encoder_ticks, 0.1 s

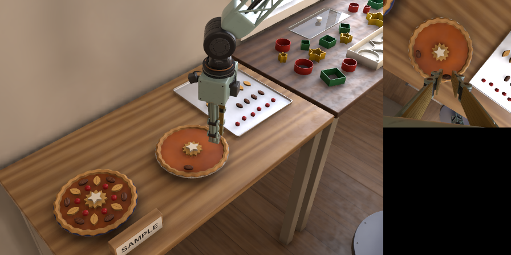R joints 47 46 96 -1 39 17, 592 -601 104, -1 0 -100, -89 -46 1, 28. Torso joints 155. Camera 1292 67 998, -49 -55 -67, -74 67 -1
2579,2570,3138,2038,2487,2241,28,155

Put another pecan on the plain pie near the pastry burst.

2553,2583,3123,2048,2491,2367,27,155
